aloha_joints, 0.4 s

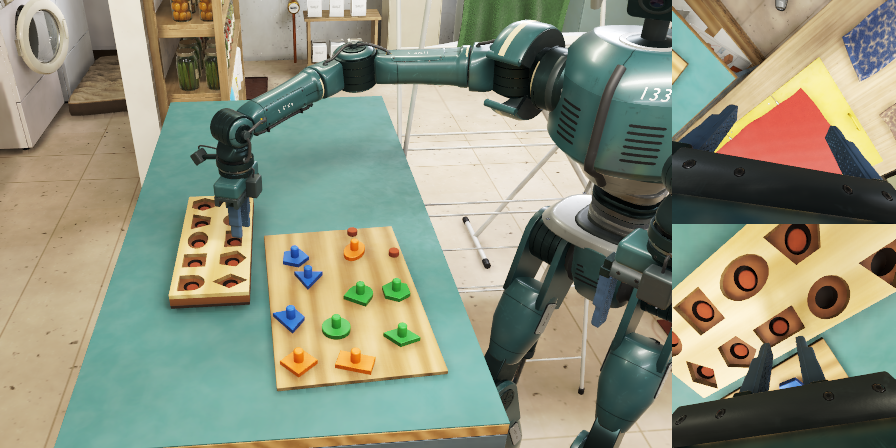R joints 83 60 -93 61 -90 81 60, 518 -502 64, 0 -1 -100, -85 -53 1, 30. L joints 103 50 -89 94 -80 101 -134, 480 254 239, 0 0 -100, 0 100 0, 110. Torso joints 445. Base. Camera 1133 421 755, -58 -62 -53, -73 69 0
[1.800, 0.864, -1.548, 1.649, -1.404, 1.755, -2.338, 1.00, 1.452, 1.042, -1.615, 1.065, -1.563, 1.418, 1.039, 0.27, 0.445, 0.000, 0.000, 0.000]

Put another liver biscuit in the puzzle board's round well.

[1.802, 0.864, -1.547, 1.648, -1.403, 1.757, -2.338, 1.00, 1.501, 1.235, -1.684, 1.580, -1.609, 1.398, 1.351, 0.27, 0.444, 0.000, 0.000, 0.000]
